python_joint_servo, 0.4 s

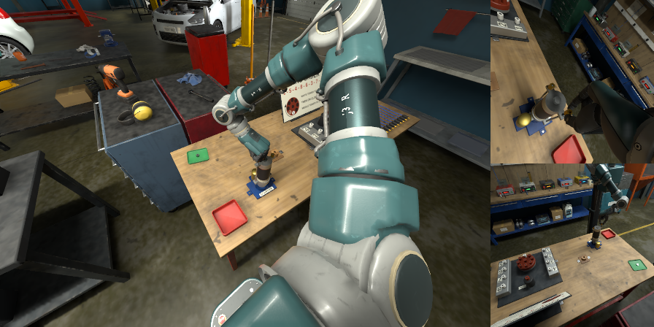R joints -52 138 21 101 -63 86 0, 413 -347 1080, -1 0 -100, -86 -51 1, 2, tips 15 35 124, 17 57 126, 7 45 63, -10 43 56, -22 41 51. Torso joints 835. Base. Head -38 50. Camera 114 -52 1552, 50 -39 -77, -62 -79 0
arm.servo_j([-0.902, 2.403, 0.368, 1.760, -1.100, 1.505, 0.002])
arm.gripper.move(0.002)
arm.move_thumb(0.015, 0.035, 0.124)
arm.move_index(0.017, 0.057, 0.126)
arm.move_middle(0.007, 0.045, 0.063)
arm.move_ring(-0.010, 0.043, 0.056)
arm.move_little(-0.022, 0.041, 0.051)
torso.move(0.835)
base.move(0.000, 0.000, 0.000)
head.move(-0.664, 0.874)

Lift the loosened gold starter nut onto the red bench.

arm.servo_j([-0.897, 2.400, 0.365, 1.767, -1.102, 1.504, 0.005])
arm.gripper.move(0.000)
arm.move_thumb(0.018, 0.048, 0.120)
arm.move_index(0.018, 0.043, 0.121)
arm.move_little(-0.021, 0.041, 0.051)
head.move(-0.661, 0.873)
